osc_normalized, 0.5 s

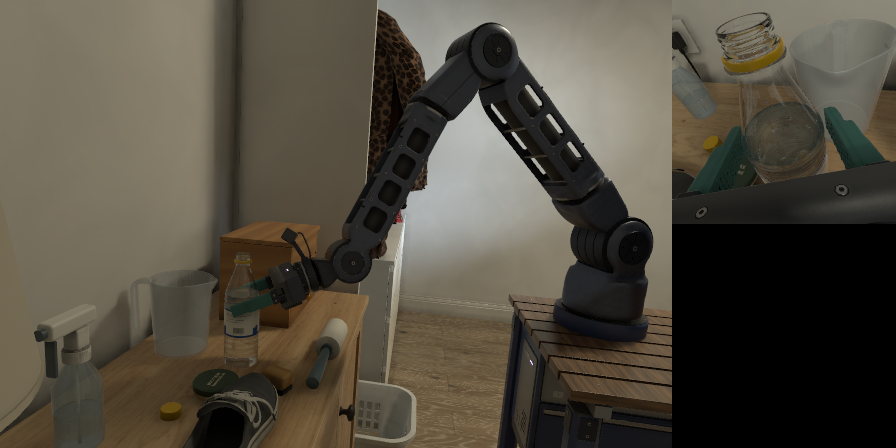R 914 316 121, 85 40 -34, 42 -91 0, 75. Camera 604 1069 406, 17 -97 -16, -98 -18 6

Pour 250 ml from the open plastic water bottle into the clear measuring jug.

[0.000, 0.000, -0.001, 0.000, 0.000, 0.000, -0.13]
